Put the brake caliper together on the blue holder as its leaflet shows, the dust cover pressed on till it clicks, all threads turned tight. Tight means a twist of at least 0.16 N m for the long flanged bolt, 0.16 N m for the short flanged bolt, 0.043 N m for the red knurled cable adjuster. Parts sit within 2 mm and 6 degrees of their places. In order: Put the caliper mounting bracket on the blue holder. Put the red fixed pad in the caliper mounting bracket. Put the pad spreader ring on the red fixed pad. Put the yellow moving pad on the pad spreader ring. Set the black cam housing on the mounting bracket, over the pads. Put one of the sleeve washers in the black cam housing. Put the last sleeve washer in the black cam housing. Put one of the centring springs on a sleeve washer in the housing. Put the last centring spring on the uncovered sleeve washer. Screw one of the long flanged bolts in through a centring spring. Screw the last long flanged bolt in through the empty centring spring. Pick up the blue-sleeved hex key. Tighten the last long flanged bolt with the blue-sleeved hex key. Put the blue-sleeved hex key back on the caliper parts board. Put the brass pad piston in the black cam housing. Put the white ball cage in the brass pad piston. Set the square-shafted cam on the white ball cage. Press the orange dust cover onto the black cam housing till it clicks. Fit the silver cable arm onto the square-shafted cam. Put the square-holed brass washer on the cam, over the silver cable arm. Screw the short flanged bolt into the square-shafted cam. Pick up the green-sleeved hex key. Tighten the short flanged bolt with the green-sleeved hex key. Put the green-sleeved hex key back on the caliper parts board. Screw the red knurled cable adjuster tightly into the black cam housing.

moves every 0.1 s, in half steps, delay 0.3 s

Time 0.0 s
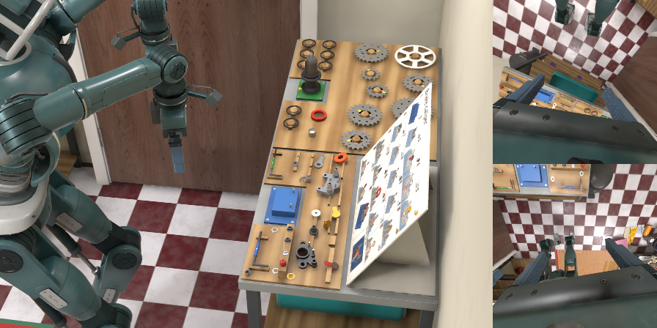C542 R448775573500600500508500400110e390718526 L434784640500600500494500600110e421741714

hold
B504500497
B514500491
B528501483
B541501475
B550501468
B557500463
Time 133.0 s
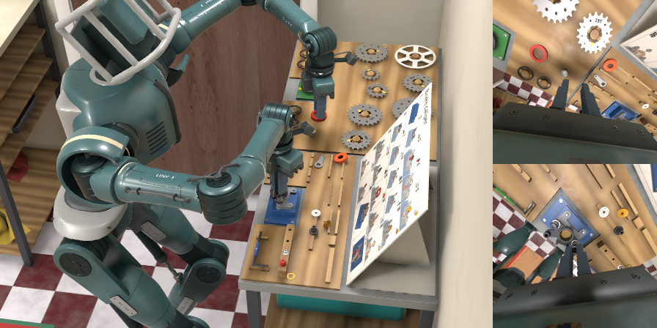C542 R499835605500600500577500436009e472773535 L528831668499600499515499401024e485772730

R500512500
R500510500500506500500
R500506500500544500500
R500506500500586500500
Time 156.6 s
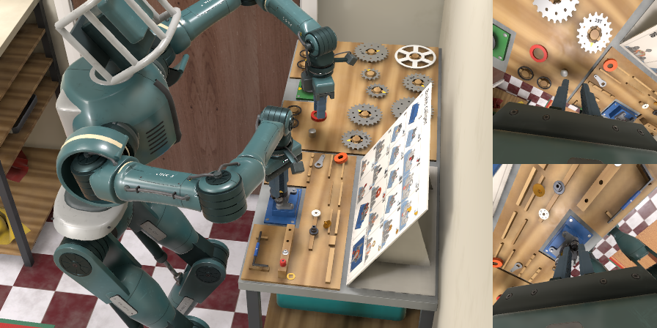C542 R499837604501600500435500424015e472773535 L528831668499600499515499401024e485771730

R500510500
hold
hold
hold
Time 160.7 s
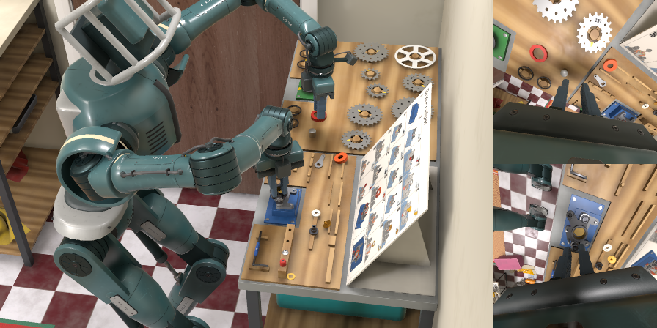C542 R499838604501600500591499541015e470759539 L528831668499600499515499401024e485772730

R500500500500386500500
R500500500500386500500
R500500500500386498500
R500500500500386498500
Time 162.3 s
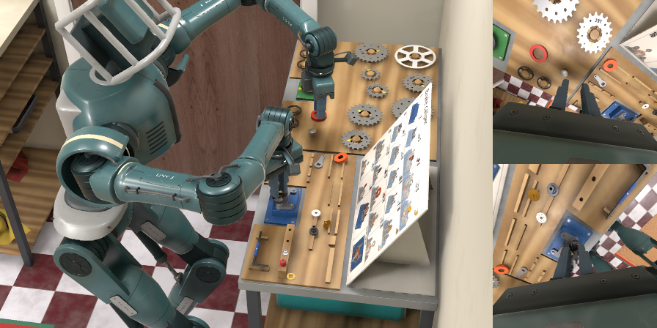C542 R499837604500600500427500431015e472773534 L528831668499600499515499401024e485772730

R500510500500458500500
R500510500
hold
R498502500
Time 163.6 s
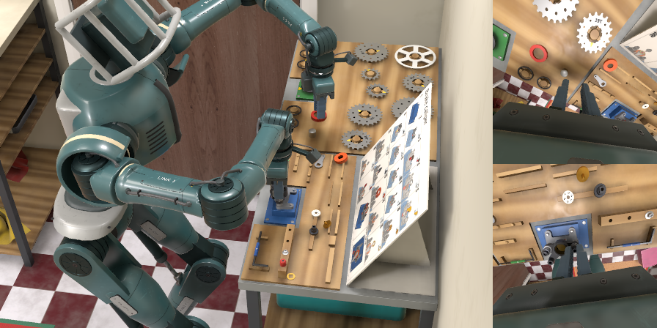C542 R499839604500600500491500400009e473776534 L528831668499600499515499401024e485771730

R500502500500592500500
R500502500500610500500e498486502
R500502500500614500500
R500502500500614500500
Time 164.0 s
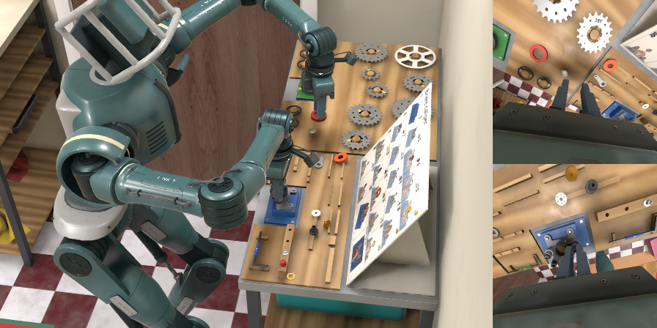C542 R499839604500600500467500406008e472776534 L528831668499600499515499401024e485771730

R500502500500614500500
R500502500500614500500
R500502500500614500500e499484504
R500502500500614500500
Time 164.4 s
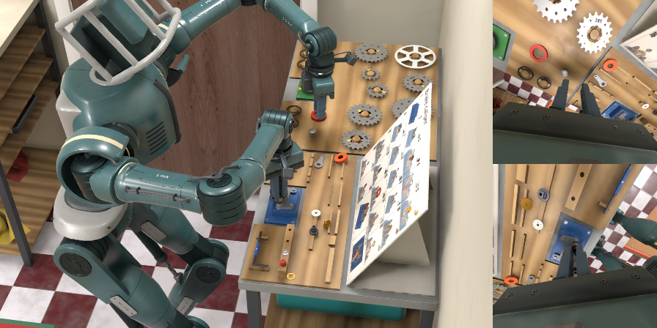C542 R499839604501600500406501465008e472774534 L528831668499600499515499401024e485772730

R500502500500614500500
R500502500500614500500
R500502500500614500500e499484506
R500502500500614500500
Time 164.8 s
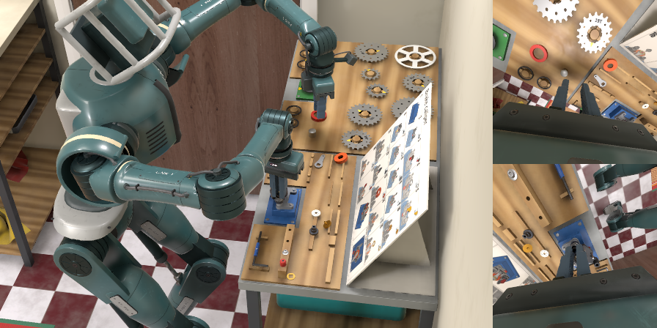C542 R499839604501600500413501549008e472771535 L528831668499600499515499401024e485772730

R500502500500616502500
R500502500500618502500
R500502500500616500500e497480507
R500502500500616500500
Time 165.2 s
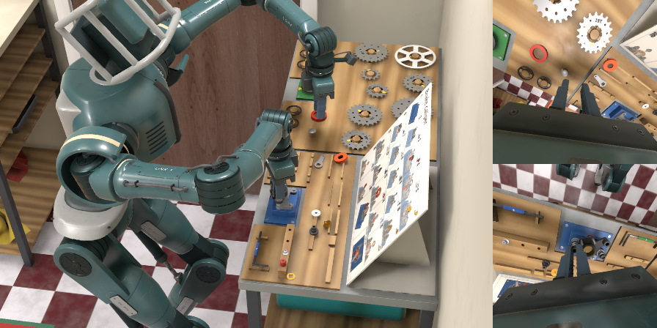C542 R499839604501600500480500598008e472768536 L528831668499600499515499401024e485772730

R500502500500616500500
R500502500500616500500
R500502500500608500510e497482509
R500502500500566500507
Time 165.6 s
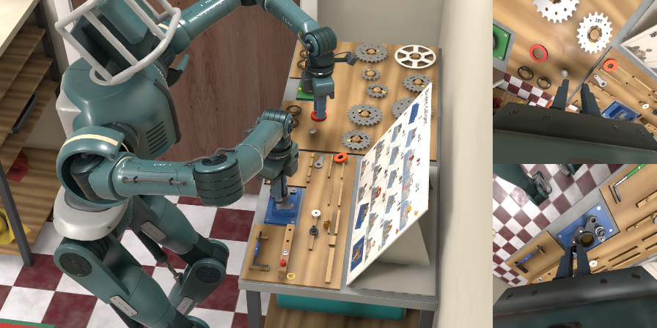C542 R499839604501600500563500578009e471764537 L528831668499600499515499401024e485772730

R500502500502524500500
hold
R500498500
R500490500
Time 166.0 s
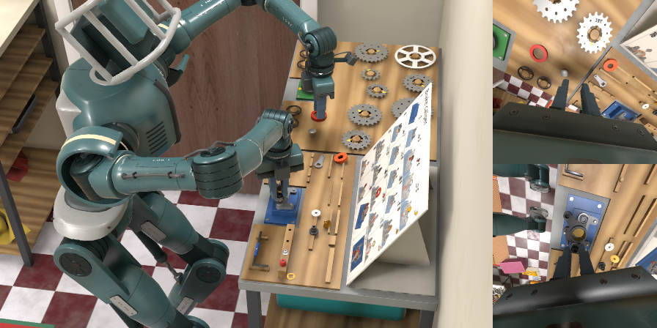C542 R499840604501600499596500527015e471761539 L528831668499600499515499401024e485772730

R500486500500490500500
R500490500500450500500
R502496500498408500500
R502502500498390500500
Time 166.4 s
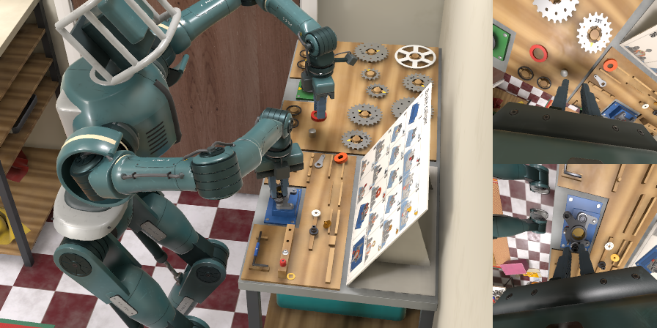C542 R499838604501600500596499527015e470761539 L528831668499600499515499401024e485772730

R500502500500388500500e503514495
R500500500500386500500
R500500500500386500500
R500500500500386500500
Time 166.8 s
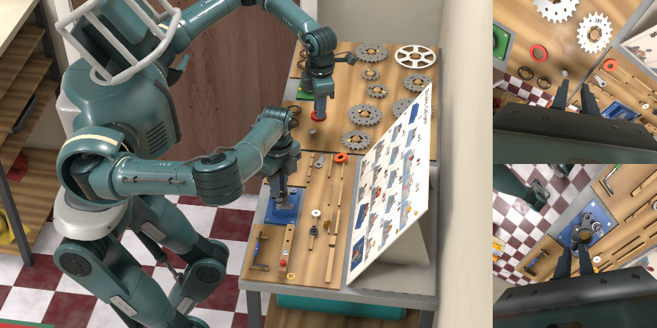C542 R499838604501600500558500582015e471763537 L528831668499600499515499401024e485772730

R500500500500386500500
R500500500500386500500
R500500500500386500500e502512498
R500500500500386500500
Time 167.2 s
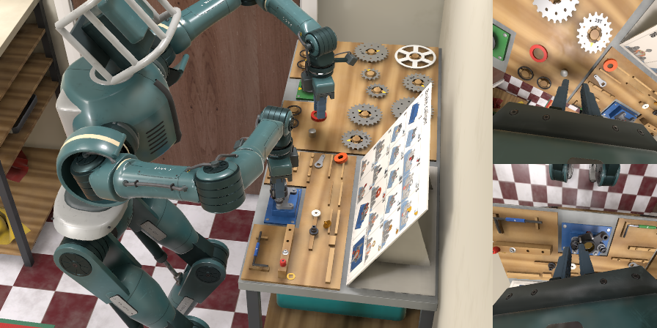C542 R499838604501600500475500597015e471767536 L528831668499600499515500401024e485771730

R500500500500386500500
R500502500500386500500
R500500500500386500500e502510500
R500500500500384500500
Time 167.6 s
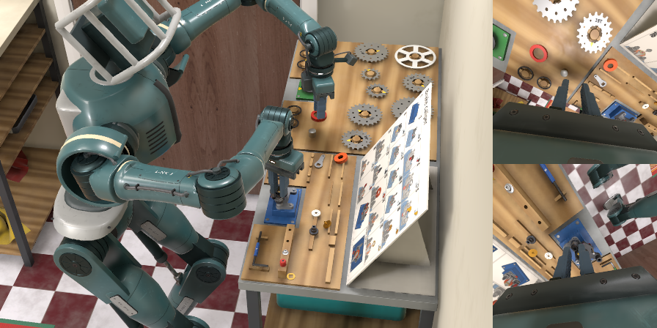C542 R499838604501600500410501543015e472770535 L528831668499600499515499401024e485772730

R500500500500384500500
R500500500500386500500
R500500500500386500500e500504498
R500500500500386500500
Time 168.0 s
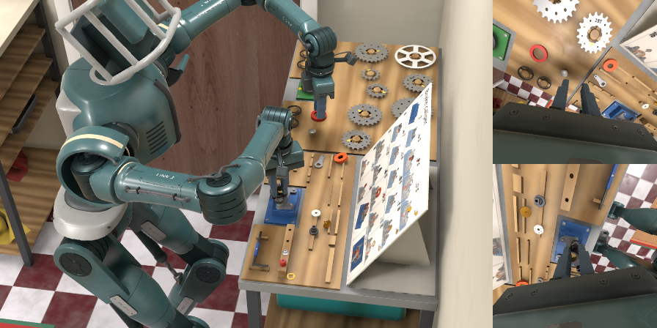C542 R499838604501600500409501458015e472773535 L528831668499600499515499401024e485771730

R500502500500394500500
R502508500500434500500
R500512500
R500510500
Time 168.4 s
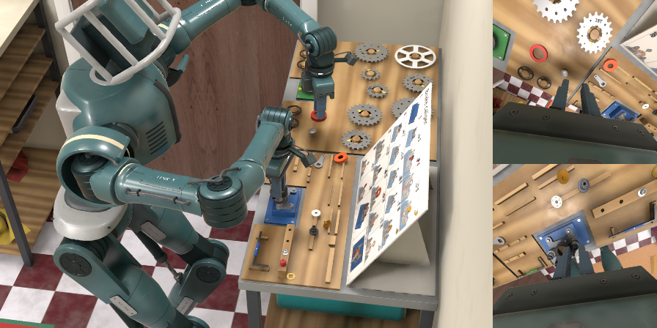C542 R499838604501600500473500404015e472775534 L528831668499600499515499401024e485772730

hold
R500500500500500500500
hold
R500500500500500500485
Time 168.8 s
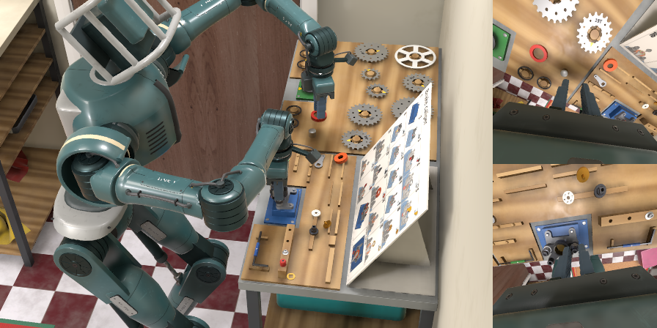C542 R499839604501600500492500400015e472777534 L528831668499600499515499401024e485772730

hold
hold
R500500500
R500500500500508500500
R500500500500548500500
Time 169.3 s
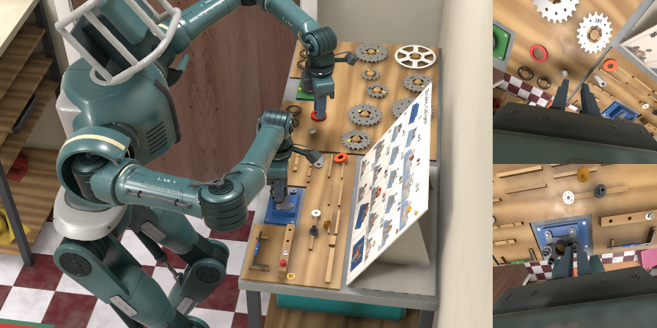C542 R499839604501600500492500400009e473777534 L528831668499600499515499401024e485772730

R500500500500592500500
R500500500500612500500e498486500
R500500500500616500500
R500500500500616500500
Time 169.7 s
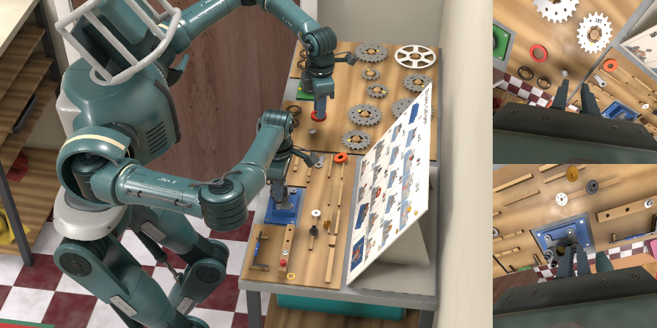C542 R499839604501600500467500405009e473777534 L528831668499600499515499401024e485772730

R500500500500614500500
R500500500500614500500
R500500502500616500500e498484502
R500500500500616500500
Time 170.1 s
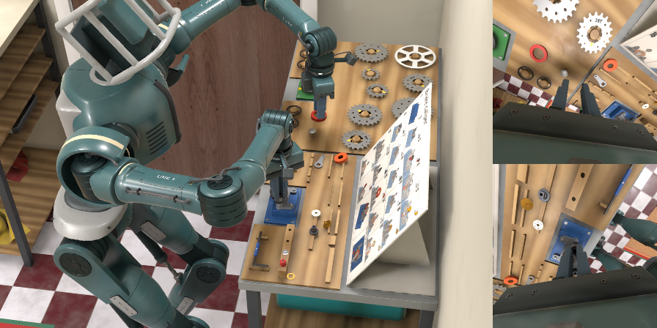C542 R499839604501600500407501464009e472775534 L528831668499600499515500401024e485772730

R500500502502616500500
R500500502500616500500
R502500500500616500500e499484504
R500500500500616500500
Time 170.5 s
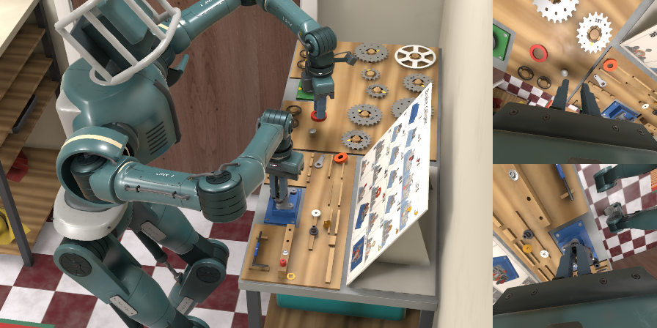C542 R499839604501600500412501548009e472772535 L528831668499600499515499401024e485772730

R500500500500616500500
R502500500500616500500
R502500500500616500500e497480507
R500500500500616500500
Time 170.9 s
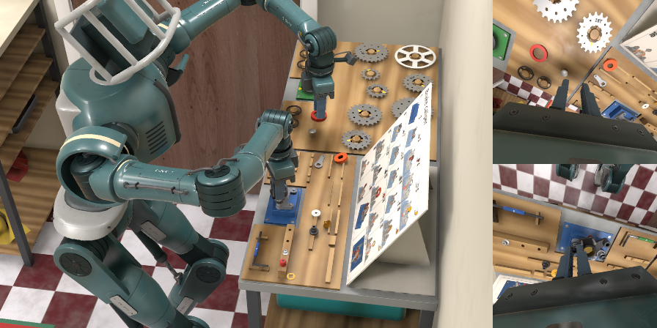C542 R499840604501600500480500598009e472769536 L528831668499600499515500401024e485771730

R500500500500616500500
R500500500500614500500
R500500500500606500510
R500500500500568500506
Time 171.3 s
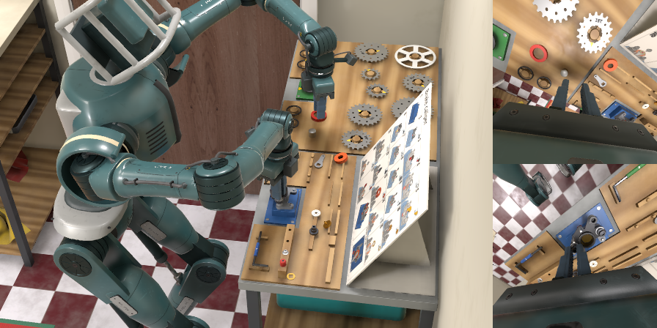C542 R499840604501600500563499578009e471766537 L528831668499600499515500401024e485772730

hold
hold
R500498500
R500490500
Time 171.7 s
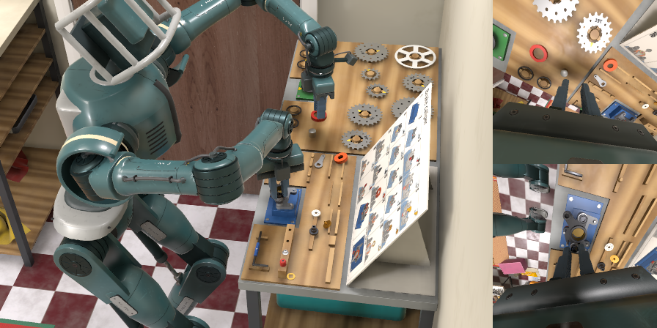C542 R499840604501600500596499526015e471763538 L528831668499600499515499401024e485772730

R500480500
hold
R500496500
hold
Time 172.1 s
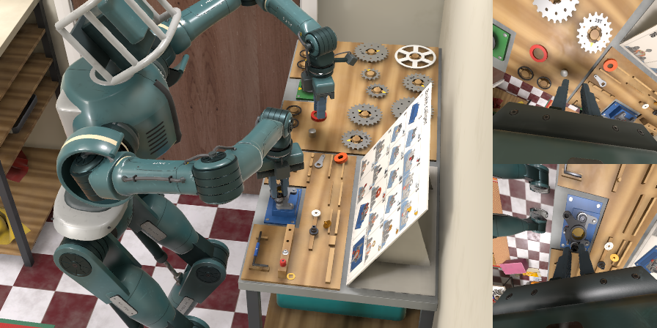C542 R499838604501600500596499527015e471763538 L528831668499600499515499401024e485772730

hold
R497484492500480500500
R495472485500456500495
R494480477500434500500
R491496471500420500500
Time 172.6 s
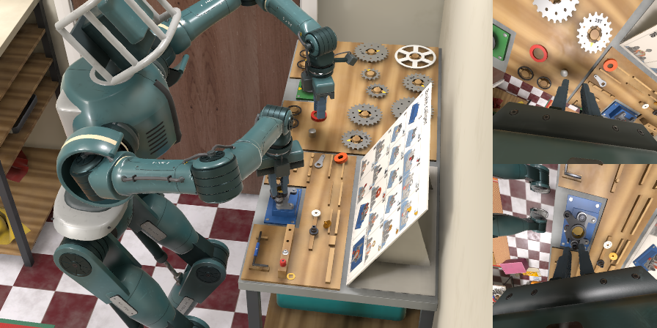C542 R499837604501600500596499529015e470762538 L528831668499600499515499401024e485772730

R490502469498414500500e487510472
R492502469498412500500e485506474
R492502469500412500500
R490502469500414500500
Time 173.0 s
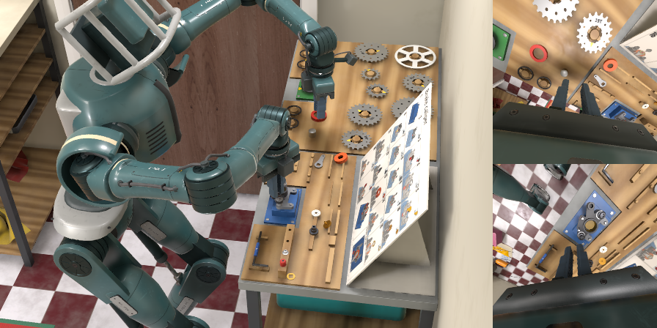C542 R497833599501600500568499573010e467763532 L528831668499600499515499401024e485772730

R490502469500414500500
R491502471500412500500
R491502471498412500500
R490502469498412500500
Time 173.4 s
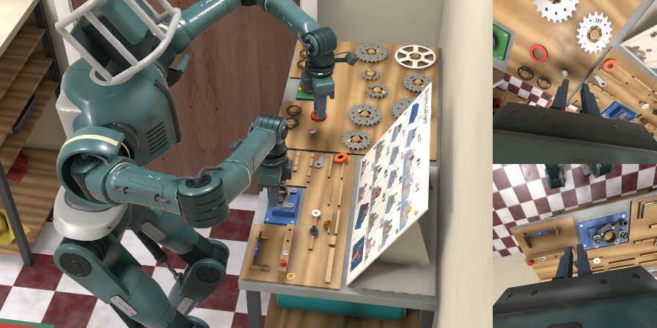C542 R496833592501600500509500600010e464766525 L528831668499600499515499401024e485772730

R490502469500412500500e479510475
R492502469500414500500e477508474
R492502469500412500500e477510476
R491502471500412500500e477510476
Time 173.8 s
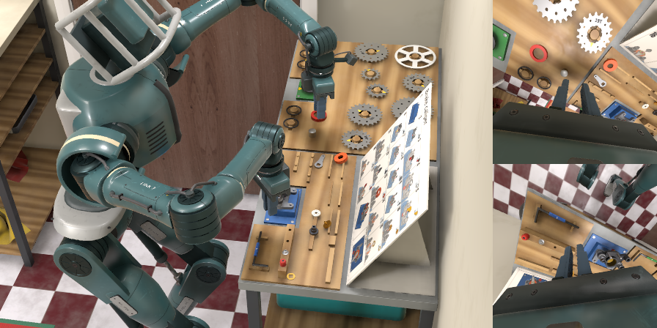C542 R494834585501600500444501583010e460769519 L528831668499600499515499401024e485772730

R490502469500412500500
R490502469500412500500
R490502469500412500500
R490500469498412500500
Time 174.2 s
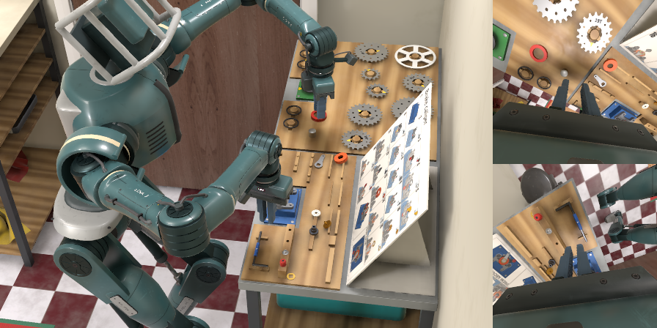C542 R492834579501600500405501531010e455771514 L528831668499600499515499401024e485772730

R490502469498414500500
R493502471500414502500e474506480
R492504469500412502500e474506482
R490506469500412500500e475508484
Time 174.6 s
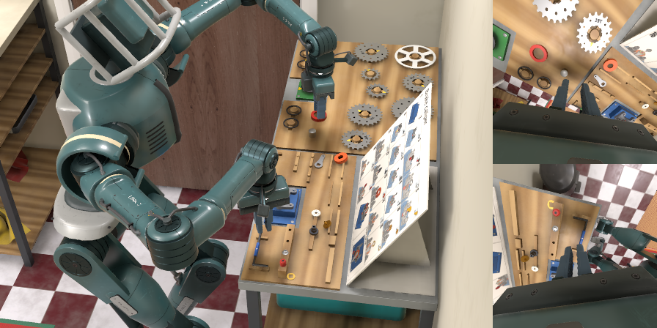C542 R490834572501600500406501465010e449774509 L528831668499600499515499401024e485771730

R490520469500412500500e474516482
R491536471500416500500e477522484
R495550481500442500500e488520492
R496554491498472500500
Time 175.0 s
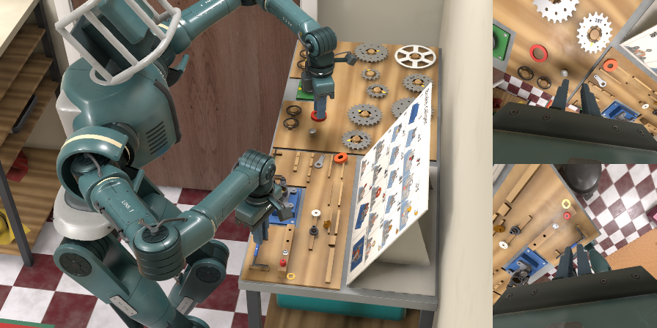C542 R488836565500600500448500414010e444776505 L528831668499600499515499401024e485772730

R497534496498490500500
R500512500
hold
hold
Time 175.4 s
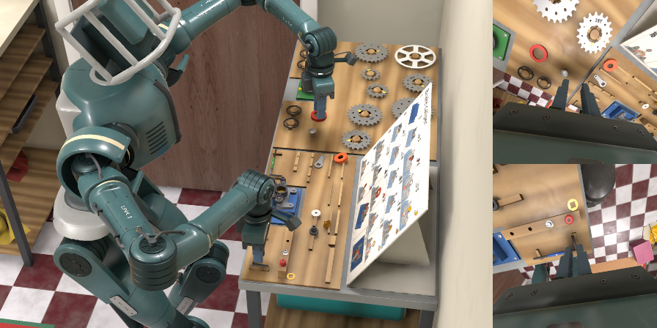C542 R487846561500600500482500402010e441781502 L528831668499600499515499401024e485772730

R500514500502500498500
R502526500
R500524500
R500516500
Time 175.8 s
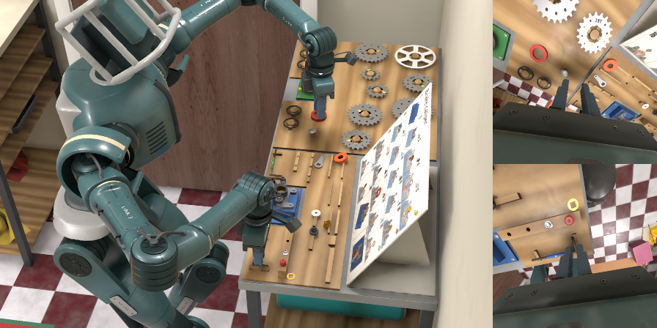C542 R487847561500600500483500402010e441782502 L528831668499600499515499401024e485772730

R500510502
R500506500500500500497
R500504500
hold
